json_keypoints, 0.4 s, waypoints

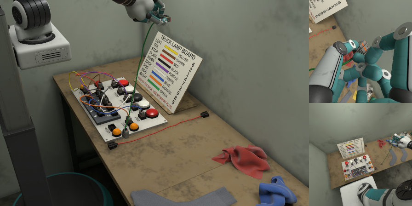R 408 -396 561, 81 17 -56, 26 -96 8, 15, tips 0 -20 151, 25 -10 108, -5 -6 133, -6 18 145, 20 6 93. Base. Camera -132 -1307 894, 42 73 -54, 87 -49 1
{"arm": {"points": [310.1, -416.0, 628.3, 403.1, -379.0, 559.8, 412.1, -412.6, 562.7], "thumb": [0.0, -20.2, 151.0], "index": [24.7, -9.6, 107.5], "middle": [-4.5, -5.6, 132.8], "ring": [-6.5, 17.8, 144.5], "little": [19.9, 6.3, 92.9]}, "base": [0.0, 0.0, 0.000]}

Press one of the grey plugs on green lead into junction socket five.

{"arm": {"points": [276.4, -428.1, 616.2, 372.0, -397.2, 549.8, 377.5, -417.6, 551.6], "thumb": [0.0, -0.1, 140.8], "index": [25.1, -9.6, 108.1], "middle": [-4.6, -5.5, 133.6], "ring": [-0.4, -4.1, 131.7], "little": [19.3, 6.6, 93.8]}, "base": [-0.1, -0.3, 0.000]}
